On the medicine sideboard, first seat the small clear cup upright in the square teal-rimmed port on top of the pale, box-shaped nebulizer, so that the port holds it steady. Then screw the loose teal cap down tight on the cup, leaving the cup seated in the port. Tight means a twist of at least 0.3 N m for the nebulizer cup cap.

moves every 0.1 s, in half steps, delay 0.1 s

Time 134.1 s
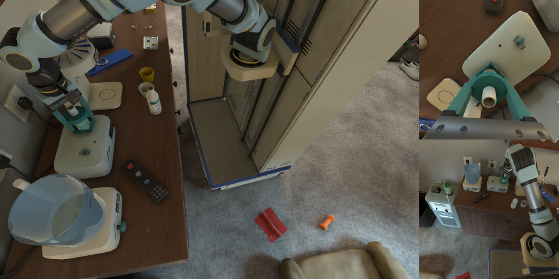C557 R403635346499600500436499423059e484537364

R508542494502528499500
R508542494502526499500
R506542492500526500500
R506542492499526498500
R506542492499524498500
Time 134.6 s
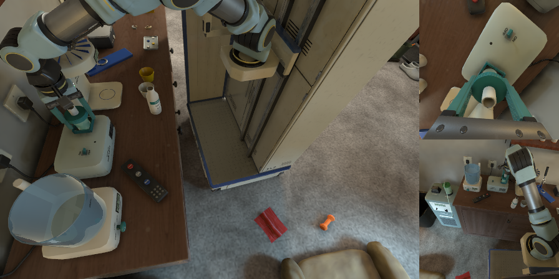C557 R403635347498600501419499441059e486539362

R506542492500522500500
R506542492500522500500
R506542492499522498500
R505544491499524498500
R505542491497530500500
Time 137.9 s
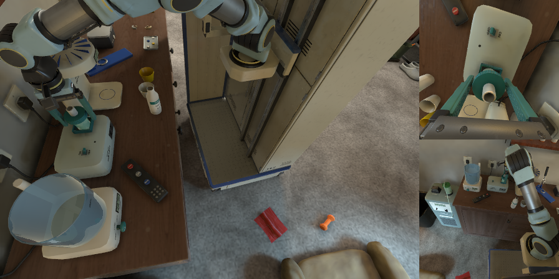C557 R403633346500600500406500466071e486539361

R501498502500500500460
R500500500500500500460
R500500500500500500490
R501500502500500500490
R501500502500500500490
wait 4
R501502502500504500500
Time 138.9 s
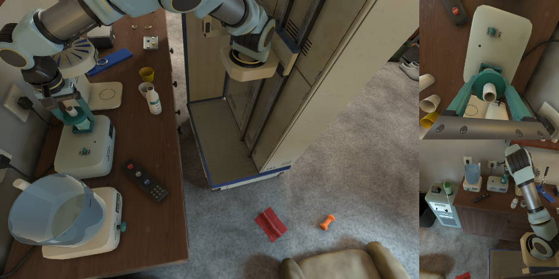C557 R403633346500600500406500466059e486539361

R501506502500510500500
R501512502500518500500
R500518500500530500500
R499524498499536498500
R499528498499538498500
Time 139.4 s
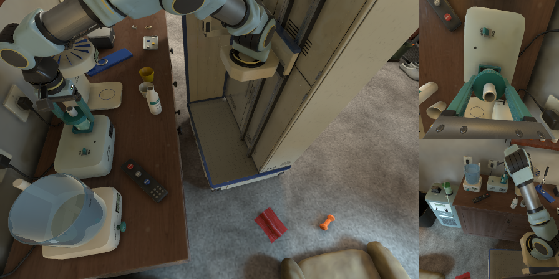C557 R403633346499600500402499483059e487539360

R497532500500540497500
R497534500502540499500
R497534500502538499500
R497534500500540500500
R496534501500536500500
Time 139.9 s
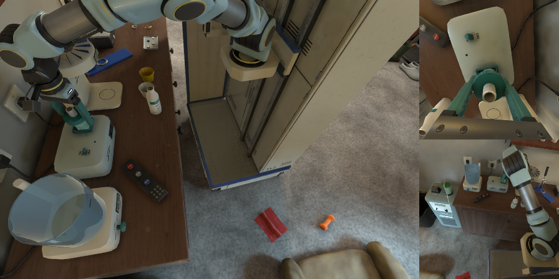C557 R403634346500600500402500517059e487542358

R496534501502528499500
R497534503502520499500
R495534504502516499500
R495534504503516500500
R495534504503516500500
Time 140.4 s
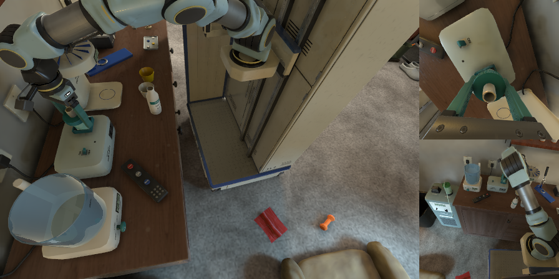C557 R403634345500600499407500536059e488543357

R495534504502516499500
R497502500500496500500
hold
hold
hold
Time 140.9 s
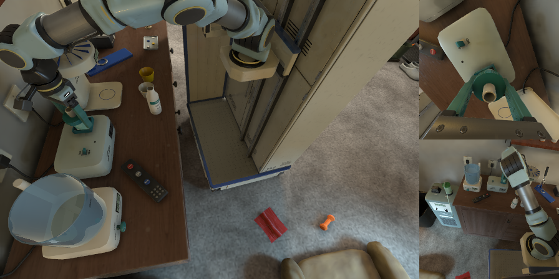C557 R403634345500600499407500538059e488543357

hold
R500498500500500500500
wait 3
R500498500500500500517
hold
hold
R501500502
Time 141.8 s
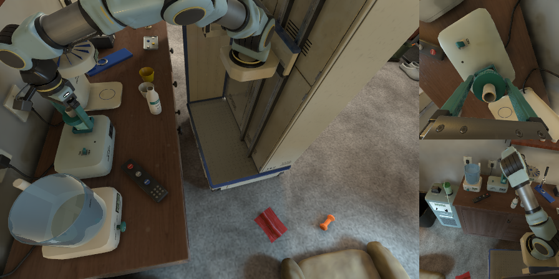C557 R403634345500600500407500538075e488543356

R501492502498500504504
R500472500497498515500
R498450501496500524500
R500430500495500525500
R511420504495500522500
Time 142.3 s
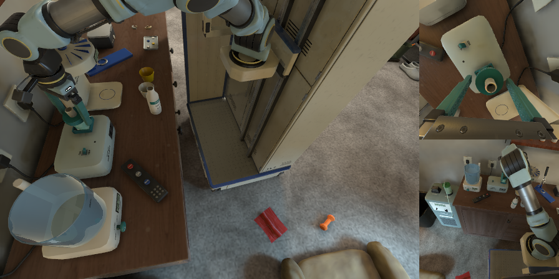C557 R403626345488599497408490538080e494537357

R538420508497500518500
R561434512500500513500
R580456515
R581476517
R564486512500500500500
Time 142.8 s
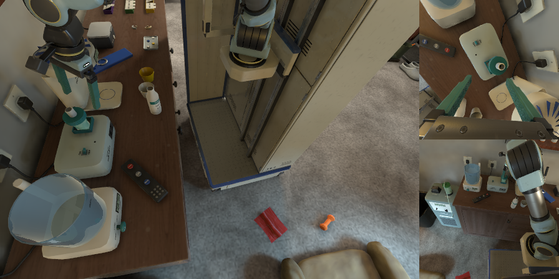C557 R417609348476597495410479538080e515520363

R542490507
R521494504
hold
hold
hold
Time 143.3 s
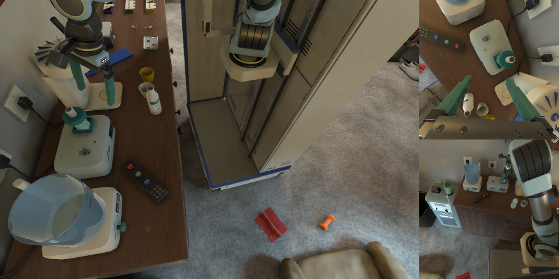C557 R425608349476597495410479538080e523515367

hold
hold
hold
hold
hold
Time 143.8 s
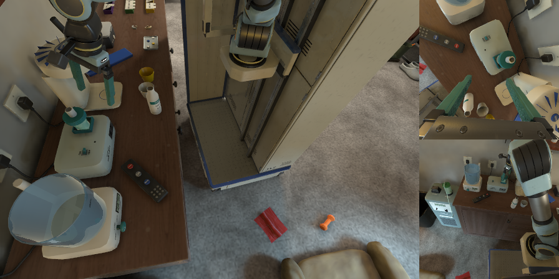C557 R425608349476597495410479538080e523515367

done
